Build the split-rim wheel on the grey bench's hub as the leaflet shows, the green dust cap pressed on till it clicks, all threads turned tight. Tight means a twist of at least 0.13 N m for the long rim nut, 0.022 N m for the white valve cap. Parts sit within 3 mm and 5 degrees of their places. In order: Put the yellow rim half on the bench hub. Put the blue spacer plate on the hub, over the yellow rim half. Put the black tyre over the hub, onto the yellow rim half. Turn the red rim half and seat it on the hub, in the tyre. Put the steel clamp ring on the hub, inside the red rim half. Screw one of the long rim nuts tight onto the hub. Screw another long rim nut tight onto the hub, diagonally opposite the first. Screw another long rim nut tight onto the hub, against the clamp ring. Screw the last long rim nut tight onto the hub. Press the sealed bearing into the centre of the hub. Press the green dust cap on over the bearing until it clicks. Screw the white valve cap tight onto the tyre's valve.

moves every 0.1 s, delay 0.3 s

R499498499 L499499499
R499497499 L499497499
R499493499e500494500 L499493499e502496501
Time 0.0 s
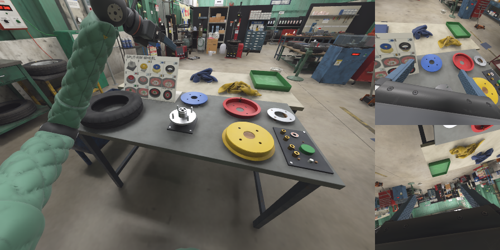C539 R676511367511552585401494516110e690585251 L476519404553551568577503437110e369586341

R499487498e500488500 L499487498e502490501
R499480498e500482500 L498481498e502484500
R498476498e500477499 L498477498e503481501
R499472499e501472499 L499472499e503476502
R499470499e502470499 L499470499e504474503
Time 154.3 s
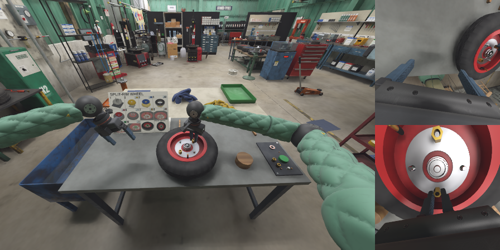C539 R510638381500600500413500550018e630594343 L420617360534594501594466498110e312566270

R501496499
R502490499501499500500
R505481498502497500500
R510473498503492500500
R519471497504483500500
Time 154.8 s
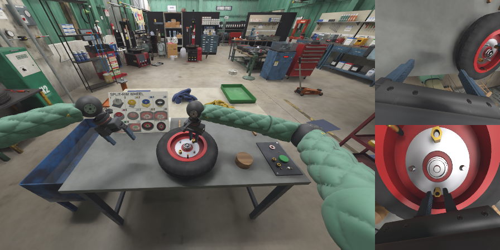C539 R510638381500600500414500551027e630594343 L420617360534594501594466498110e312566270

R530474496507472499500
R541481494510463498503e538477479
R549488493511456496500
R553494493511452494500
R554498492510450491500
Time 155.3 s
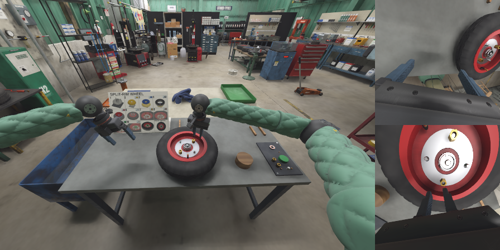C539 R517626381500600506405498530027e637586341 L420617360534594501594466498110e312566270

R555500492509450488500
R554500492509450486500e540481457
R555501491507450485500e539480454
R555503491505451484500e536482453
R553505491502454483500e531485456
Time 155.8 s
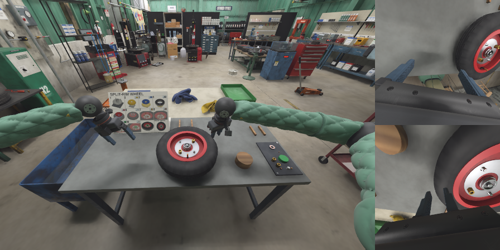C539 R542623378499597524414512450030e661576322 L420617360534594501594466498110e311566270

R553505490500454482500
R554506490498453481500
R551508490497455483500
R551509490496454484500
R548510490494456487500
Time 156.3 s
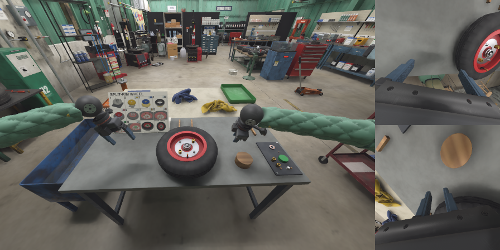C539 R570626373502595532487532406030e680566297 L420617361534594501594466498110e311566271

R548511489492455488500
R547512488490456490500
R546513488489457491500
R544514489489458492500
R545517489489457494500
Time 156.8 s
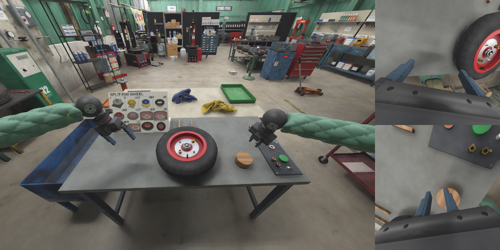C539 R595631369503597526564518426030e689562275 L419617361534594501594466498110e311566271

R541517490490461496500
R536517490491465498500
R529516492493470500500
R523513493494477501500
R515508495496485500500
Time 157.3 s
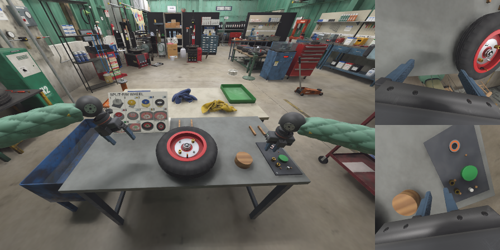C539 R618640363502600509599499488030e693560260 L419617361534594501594466498110e311567271

R506503497498493500500
R501500499
hold
hold
hold
